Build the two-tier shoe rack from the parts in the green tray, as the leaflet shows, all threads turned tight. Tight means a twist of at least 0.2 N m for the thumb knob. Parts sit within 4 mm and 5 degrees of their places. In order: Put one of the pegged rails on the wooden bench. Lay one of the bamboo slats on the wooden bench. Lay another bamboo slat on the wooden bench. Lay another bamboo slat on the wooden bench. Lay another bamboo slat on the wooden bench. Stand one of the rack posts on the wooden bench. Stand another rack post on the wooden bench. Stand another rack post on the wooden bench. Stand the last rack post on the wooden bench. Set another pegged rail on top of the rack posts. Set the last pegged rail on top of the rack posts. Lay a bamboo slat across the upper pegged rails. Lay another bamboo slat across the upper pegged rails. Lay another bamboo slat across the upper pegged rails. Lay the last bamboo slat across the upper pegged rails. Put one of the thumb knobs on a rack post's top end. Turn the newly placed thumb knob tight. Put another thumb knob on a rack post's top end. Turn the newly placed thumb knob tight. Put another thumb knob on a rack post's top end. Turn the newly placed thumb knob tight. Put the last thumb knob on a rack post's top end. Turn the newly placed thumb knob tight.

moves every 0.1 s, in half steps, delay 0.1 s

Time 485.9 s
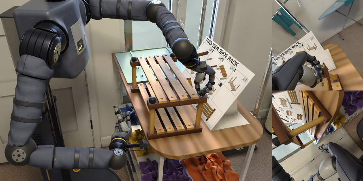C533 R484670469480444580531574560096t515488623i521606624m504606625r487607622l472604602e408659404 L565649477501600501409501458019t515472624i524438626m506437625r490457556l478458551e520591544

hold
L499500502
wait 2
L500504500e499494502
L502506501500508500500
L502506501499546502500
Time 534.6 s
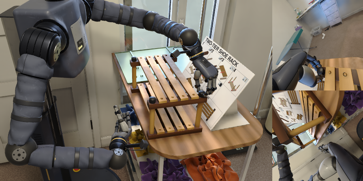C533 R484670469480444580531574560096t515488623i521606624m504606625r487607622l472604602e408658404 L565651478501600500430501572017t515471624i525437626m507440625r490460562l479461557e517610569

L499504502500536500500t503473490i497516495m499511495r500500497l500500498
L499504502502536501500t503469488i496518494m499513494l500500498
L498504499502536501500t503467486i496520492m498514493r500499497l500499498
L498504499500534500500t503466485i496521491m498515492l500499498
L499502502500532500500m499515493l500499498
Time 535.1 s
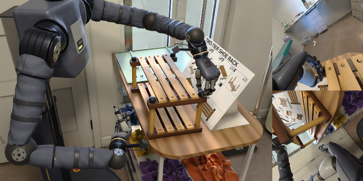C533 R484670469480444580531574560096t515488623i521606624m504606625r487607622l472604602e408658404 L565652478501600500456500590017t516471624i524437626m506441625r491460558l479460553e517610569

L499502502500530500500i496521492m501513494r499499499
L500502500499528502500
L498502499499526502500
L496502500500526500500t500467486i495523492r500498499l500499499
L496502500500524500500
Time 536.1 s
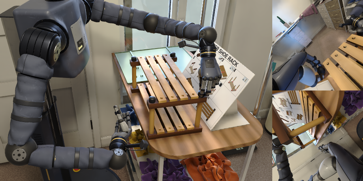C533 R484670469480444580531574560096t515488623i521606624m504606625r487607622l472604602e408658404 L566652478501600500500500600016t518470624i526436627m506442624r490457556l478458551e518611562

L497502501502504501500
hold
L497502501
Lt497466485i494523491
L497502501500488500500t497479493i496514496m500507497
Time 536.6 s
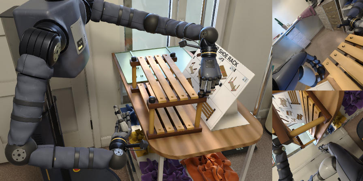C533 R484670469480444580531574560096t515488623i521606624m504606625r487607622l472604602e408658404 L566652478501600500503500600016t518470624i526436626m506443624r490457556l478458551e518610561

L497500501500458500500t500496499i500503499m500501499e497498535
L499498502500446500500t501502500i502499500m500499500
L499498502500466500500t502503500i501498500m500499500
L498500499500488500500t503503500i500496500m500498500
L500500500t501505500i500494500m500493500r500501501l500501501
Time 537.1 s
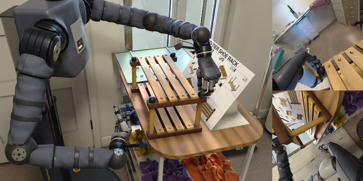C533 R484670469480444580531574560096t515488623i521606624m504606625r487607622l472604602e408658404 L565652478500600500475500597022t517474624i526434626m505439625r490457556l478458551e517610567

Lt499505500i499495499m500490500r500500503l501503503
Lt498502500i498498499m501491500r500501504l500501504
Lt498500500m501496500r500502507l501502504
Lt498499500l501501505
L500498500m500501500r500500503
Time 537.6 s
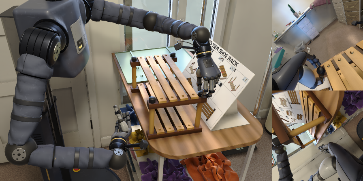C533 R484670469480444580531574560096t515488623i521606624m504606625r487607622l472604602e408658404 L565652478500600500474500597033t516477624i524429625m506429625r490459562l478461555e517610567

L500492500r500500502l500500503
L500486500
L500482500
L500482500r500501501
hold
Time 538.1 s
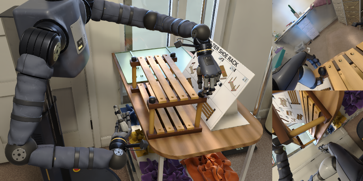C533 R484670469480444580531574560096t515488623i521606624m504606625r487607622l472604602e408658404 L565649478500600500474500597032t515477624i524429625m506430625r490459565l479461559e518609567

hold
hold
L498502499500472500500t500498500i499501500
L494504500500446500500t500494499i499503500m500502500r500500499l500500499
L494504500500436500500t500498500i500501500m500501500r500500501l501500500
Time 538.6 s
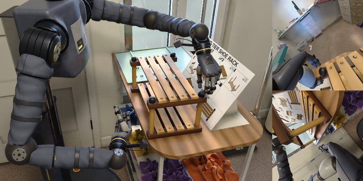C533 R484670469480444580531574560096t515488623i521606624m504606625r487607622l472604602e408658404 L565648478500600501461499592031t515476624i524430625m506430625r490460566l479461559e518608568

L498504499498438499500t500501500r500500501l500500501
L501508498498460499500m500499500
L500512500500486500500
L500514500
L500512500t500497500i500504500m500504500
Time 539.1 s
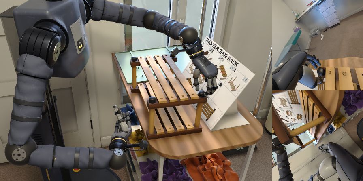C533 R484670469480444580531574560096t515488623i521606624m504606625r487607622l472604602e408658404 L565650477500600500432500573030t515476624i524430625m506430625r490460566l478461560e517609570

Lt500496500i500505500
Lt500496500i500505500m500504500
Lt500496500i500505500m500504500
Lt500501500i499500500m500504500
Lm500504500
Lt500498500i500502500m500500499
Lt501484496i499509498m500505498r500500498l501500498
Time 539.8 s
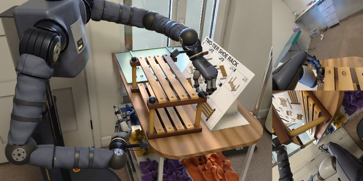C533 R484670469480444580531574560096t515488623i521606624m504606625r487607622l472604602e408658404 L565651477500600500432500573023t515474624i523435626m506437625r490460566l478461560e517610569

Lt502474492i498514496m499510496r500500497
Lt502478493i498512496r500500497l501499497
L500500500500502500500t503476491i498514495m500511495r500500497
L500502500500514500500r500500497l501500497e502490505
L502504501500528500500t503475491i498514495r500500497l500500498
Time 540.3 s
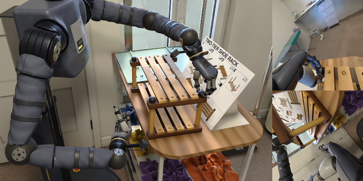C533 R484670469480444580531574560096t515488623i521606624m504606625r487607622l472604602e408658404 L565652477500600500433500574018t515471624i524436625m506438624r490460563l479460556e517610569

L499504502500536500500r500500497l500500498
L498504499500536500500t501473490i497516495m499511496r500500497l500500498
L498502499500534500500t500470488i497518494m499512495l500499498
L498502499500532500500t499468486i497520492m499513494r500499498l500499498
L498504499500530500500t498468486m500512494
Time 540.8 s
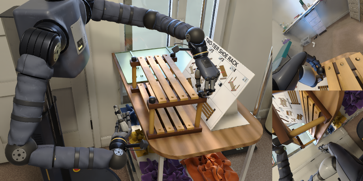C533 R484670469480444580531574560096t515488623i521606624m504606625r487607622l472604602e408658404 L565652478501600500459500591017t520470624i523435626m505440624r490460558l479460553e517609570

L498502499501530503500t496468486r499499499l500499499
L498502499501528503500i498521492r499499499l500499499
L496502499500528500500t493469487
L496502500500526500500
L496502500500524500500t491469486m501510495r500499499
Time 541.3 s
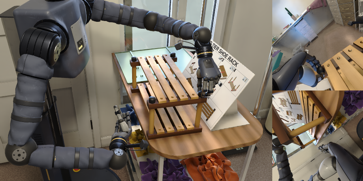C533 R484670469480444580531574560096t515488623i521606624m504606625r487607622l472604602e408658404 L565652478501600500483500599016t522469624i523435626m505441624r490459557l478458551e518609566

L496502500500524500500
L496502499499522502500
L497502501501520503500t490469487m500510496r500499499
L496502500502518501500
L496500500500512500500
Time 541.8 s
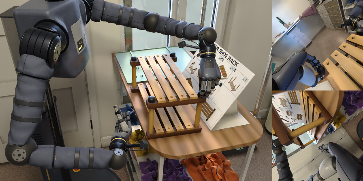C533 R484670469480444580531574560096t515488623i521606624m504606625r487607622l472604602e408658404 L565652478500600500501500600014t515468623i523435626m506443623r490457556l478458551e518610562

L497500501500506500500t502471487i497524491
Lt511486495i499510497m499506498
Lt509495499i501497503m499506498l500500499
Lt508493498i500497502m499508497
Lt504508506i502487505m501501502r500503510l501503509
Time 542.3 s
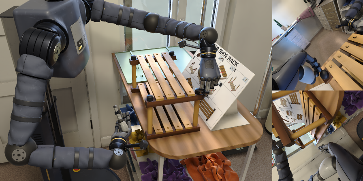C533 R484670469480444580531574560096t515488623i521606624m504606625r487607622l472604602e408658404 L565652478501600500505500600000t511452619i522453621m506443623r490457556l478458551e518610561

L499500502500490500500t504519506i502484504m501492502r500502508l501502507
L499498502500460500500t504520505i502482504m501490501r500501506
L497500501502444501500t503513502i501495501m500495500r500500502l500500502e496492542
L496498500500462500500t503515500i500492500m500492500r500500502
Lt504513500r500500502
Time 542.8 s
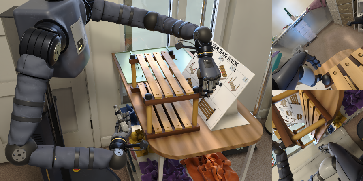C533 R484670469480444580531574560096t515488623i521606624m504606625r487607622l472604602e408658404 L565652478500600501479500598019t513469624i524436626m507435625r490460564l479461558e518609566

Lt503514500m500495500l500500501
Lt503510500
Lt503509500
hold
L496494505500498500500t503507501
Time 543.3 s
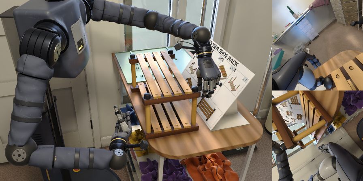C533 R484670469480444580531574560096t515488623i521606624m504606625r487607622l472604602e408658404 L565652477501600500476500597034t515478623i524429625m507430625r490460566l478461559e518609567

L497488503
L497482503t503505502
L497482501t504504502
L497488501t504502501
Lt504501501
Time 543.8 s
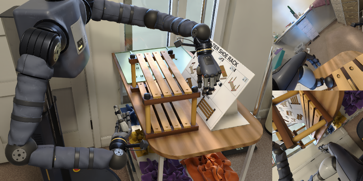C533 R484670469480444580531574560096t515488623i521606624m504606625r487607622l472604602e408658404 L565648478501600500476500597037t515482625i524429625m507430625r490460566l478461559e518607567

Lt503500500
Lt502499500
Lt502498500
Lt502498500
Lt502498500
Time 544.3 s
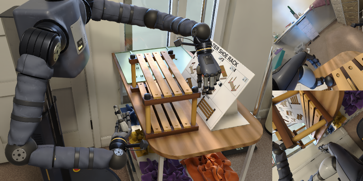C533 R484670469480444580531574560096t515488623i521606624m504606625r487607622l472604602e408658404 L565648478501600500476500597034t516479625i524429625m507430625r490460566l478461559e518607567

hold
Lt501499500
hold
hold
hold
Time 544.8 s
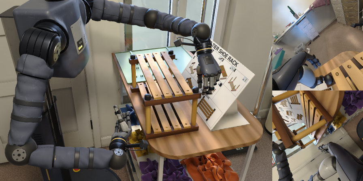C533 R484670469480444580531574560096t515488623i521606624m504606625r487607622l472604602e408658404 L565648478501600500476500597031t516476624i524429625m507430625r490460566l478461559e518607567

Lt501502500
hold
Lt501503500
L494496509498498499500
L487488523494494500500
L482490534488490497500t501503501
L478500539483486495500t499501500
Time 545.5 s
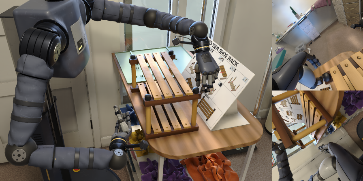C533 R484670469480444580531574560096t515488623i521606624m504606625r487607622l472604602e408658404 L563647480501600497473503596033t516478624i524429625m507430625r490460566l478461559e517607571

L480512529484488498500t499499500
L488520515
L497520503498498499500
L499520497
L500522500t500499500i500499501m500501500
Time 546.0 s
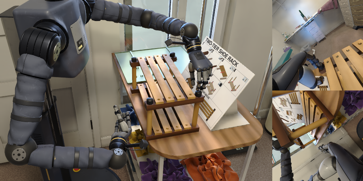C533 R483670469479444580532574560096t515488623i521606624m504606625r487607622l472604602e408658404 L560649485504599488466513593032t515477624i523430625m507430625r490460566l478461559e513612582

Lt500495500i500502501m500505500
hold
Lt499495500i500503501m500505500
Lt499495500i500504500m500505500
Lt500496500i500504500m500505500
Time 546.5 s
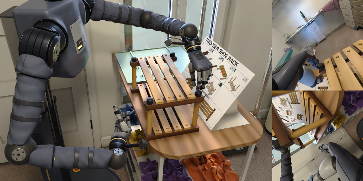C533 R483670469479444580532574560096t515488623i521606624m504606625r487607622l472604602e408658404 L560648484505599486466514593023t515472624i523432625m507435625r490460566l478461559e513613583

Lt500496500i501504500m500505500
Lt500496500m500505500
Lt500496500i500504500m500505500
Lt500495500i500504500m500505500
Lt500495500m500505500
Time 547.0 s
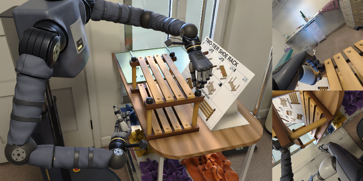C533 R483670469479444580532574560096t515488623i521606624m504606625r487607622l472604602e408658404 L560648484505599486466515593011t515465625i523436625m507443625r490460566l478461559e513613583

Lt500495500i500503501m500505500
Lt500495500
Lt500495500i501502501
Li501503501
L500526500i501503501
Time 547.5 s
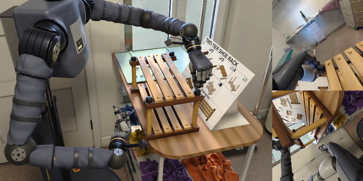C533 R483670469479444580532574560096t515488623i521606624m504606625r487607622l472604602e408658404 L560648485505599486466514593000t515459625i523441625m507448626r490460566l478461559e513613583

L500526496507500503500i500503500
L500526494511500504500i501503501
L502526490513502505500
L501528487513502505500i501501501
L501528487513502505500t500494498i500497501m500502499
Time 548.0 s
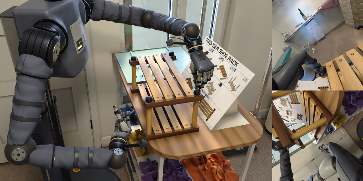C533 R483670469479444580532574560096t515488623i521606624m504606625r487607622l472604602e408658404 L561648483504600491466510594000t515460625i523451624m507449626r490460566l478461559e514611580

L501528487511500504500t501493498m500502499r500500498l501500498
L501530487511500504500t501492498i501496501r500500497
L501530492511500504500t502485494i500500499m499505497r500500497l501500497
L500530494509502504500t502478491i499504498m499508495r500500497
L499528497507502503500t502482493i500502499m499507497r500500497l500500498
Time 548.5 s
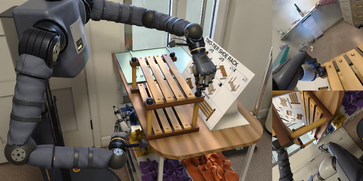C533 R483670469479444580532574560096t515488623i521606624m504606625r487607622l472604602e408658404 L562648479502600497466503594000t514458625i522451623m506451624r490460563l479461557e516609573

L500528500t502481493r500500497l500500498
Lt503480492i500503499m499507497r500500497l500499498
Lt503479491l501499498
Lt503478491i499503499m499507496r500499498l501499498
L497520501r500499498l500499498
L497508501
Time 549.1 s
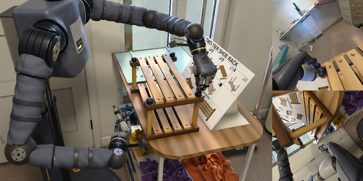C533 R483670469479444580532574560096t515488623i521606624m504606625r487607622l472604602e408658404 L562648479502600499466502594000t514458625i522452623m505452624r490459558l479460553e517609572

L500500500t503483493i500501500m501504497r499500500
L498494499t502499498i501492502m502493500r500501502l500500503
L497494497502476501500t501516500i501488501m501484501r500501506l500501504e499506497
L498498493502438501500t500520501i502484501m500481501l501502506e490542487
L499500491500422500500i500487501l500501505e483568472
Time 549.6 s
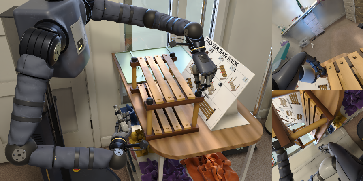C533 R484670469480444580531574560096t515488623i521606624m504606625r487607622l472604602e408658404 L561647479500600501454499589007t516463624i524441624m506440625r490460561l478460555e517609572

L501500496499448497500r500500502l500501503e487548478
Lr500500502
Lr500500502
L500500500500500500500r500500502
hold
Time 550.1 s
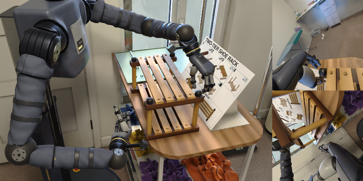C533 R484670469480444580531574560096t515488623i521606624m504606625r487607622l472604602e408658404 L562647478501600500430501571030t515476625i523431626m506430625r490460565l478461559e515618568

hold
L496506499500514500500t500501500i500499500
L493510497500526500500
L496514499502518501500
L498514499
